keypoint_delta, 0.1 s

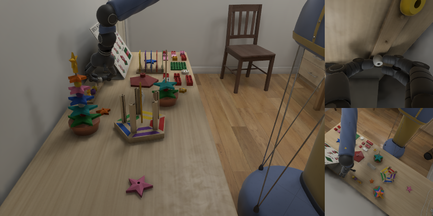R -324 486 1168, -32 89 34, -92 -21 -33, 17, tips 0 -23 159, 15 17 160, -15 17 160. Camera 1245, 0 49 87, 100 0 0

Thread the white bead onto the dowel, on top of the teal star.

R500501500496498499504500502t500501500i500501500m500501500
